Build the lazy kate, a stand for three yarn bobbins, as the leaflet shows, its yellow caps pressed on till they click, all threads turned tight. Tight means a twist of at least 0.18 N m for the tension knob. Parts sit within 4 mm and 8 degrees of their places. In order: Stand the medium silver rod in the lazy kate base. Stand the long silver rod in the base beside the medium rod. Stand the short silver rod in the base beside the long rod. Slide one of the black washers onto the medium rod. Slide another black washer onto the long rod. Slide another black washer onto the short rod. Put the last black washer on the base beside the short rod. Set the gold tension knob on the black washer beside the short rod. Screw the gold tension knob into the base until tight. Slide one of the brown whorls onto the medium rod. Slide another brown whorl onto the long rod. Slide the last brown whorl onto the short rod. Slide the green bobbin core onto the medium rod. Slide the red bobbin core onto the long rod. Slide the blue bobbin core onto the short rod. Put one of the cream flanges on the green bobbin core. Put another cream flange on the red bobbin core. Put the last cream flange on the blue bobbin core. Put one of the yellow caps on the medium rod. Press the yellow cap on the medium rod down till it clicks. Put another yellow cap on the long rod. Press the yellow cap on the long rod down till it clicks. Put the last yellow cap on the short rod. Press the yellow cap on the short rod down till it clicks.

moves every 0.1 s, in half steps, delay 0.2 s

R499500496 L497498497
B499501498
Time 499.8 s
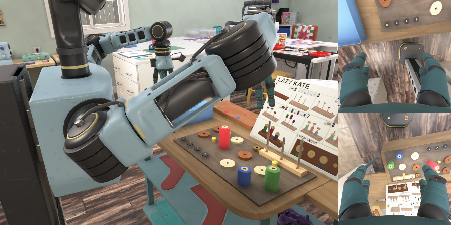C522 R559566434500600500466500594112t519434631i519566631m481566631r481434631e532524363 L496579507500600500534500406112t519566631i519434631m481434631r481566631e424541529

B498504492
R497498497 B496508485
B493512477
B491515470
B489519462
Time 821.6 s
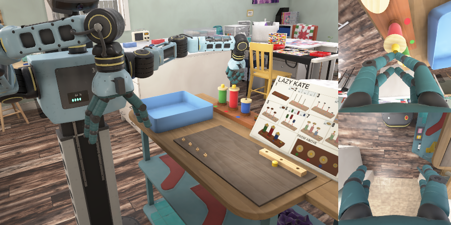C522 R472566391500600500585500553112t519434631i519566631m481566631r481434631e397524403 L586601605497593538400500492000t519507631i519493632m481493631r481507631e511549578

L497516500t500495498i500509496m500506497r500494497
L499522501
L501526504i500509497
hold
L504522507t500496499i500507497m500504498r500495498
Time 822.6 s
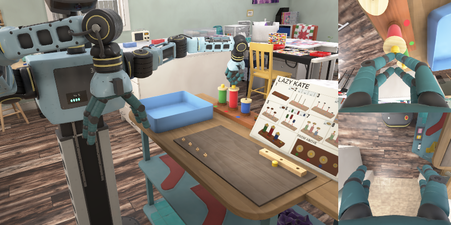C522 R472566391500600500585500553112t519434631i519566631m481566631r481434631e397524403 L586602605497593537400500492001t518510630i519493630m481491631r481509631e511550578

Lt500501500i500497500
hold
Li500501500
hold
hold
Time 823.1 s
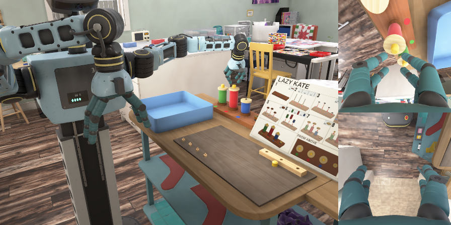C522 R472566391500600500585500553112t519434631i519566631m481566631r481434631e397524403 L586600605497593538400500492027t518521631i519478631m481479631r481521631e511549578

hold
L497490477
L500486452
L504484417501504499500
L507486391501508499500t500502500i500498500m500498500r500502500
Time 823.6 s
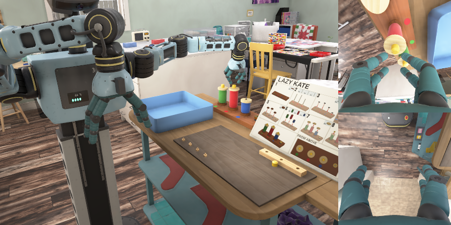C522 R472566391500600500585500553112t519434631i519566631m481566631r481434631e397524403 L586600605497593537400500492026t518521631i519479631m481479631r481521631e511549578

L509494373501514499500
L510504366503520500500t500502500m500498500r500502500
L510518366504526501500e527512482
L510528366506532500500
L510534368506534500500
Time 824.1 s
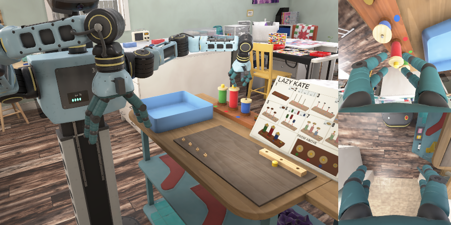C522 R472566391500600500585500553112t519434631i519566631m481566631r481434631e397524403 L588599582501592539400501500030t518523631i519477631m481477631r481523631e513548577

L510538368506536500500
L510538368504536499500
L509538367504538499500
L509538367506538497500
L507538368506538497500
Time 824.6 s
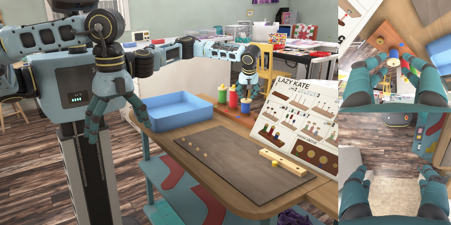C522 R472566391500600500585500553112t519434631i519566631m481566631r481434631e397523403 L591606553511590543403500524030t518523631i519477631m481477631r481523631e520551571

L509538370506536497500
L509538370504536496500
L509538370504536496500
L507538371504536496500
L506538370504538496500
